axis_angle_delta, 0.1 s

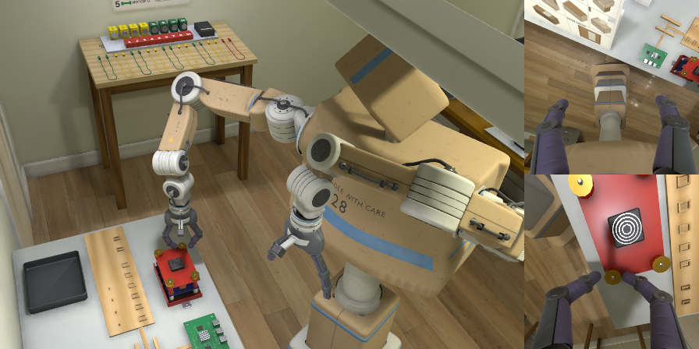R 201 -492 915, -1 0 -100, 73 -69 -1, 31, tips 0 -24 146, 0 23 146. L 284 -21 1233, 0 0 -100, 0 -100 0, 126, tips 0 75 146, 0 -74 147. Base. Camera 925 390 2095, -60 -50 -62, -66 75 5

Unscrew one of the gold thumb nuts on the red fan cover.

right position: 0.0 0.0 -0.1; rotation: 0.03 -0.01 1.00 0.2; gripper: 2.5; thumb: 0.0 0.4 0.0; index: 0.0 -0.5 0.0
left position: 0.0 0.0 0.0; rotation: -0.34 -0.93 -0.10 0.1
base: 0.0 0.0 0.0
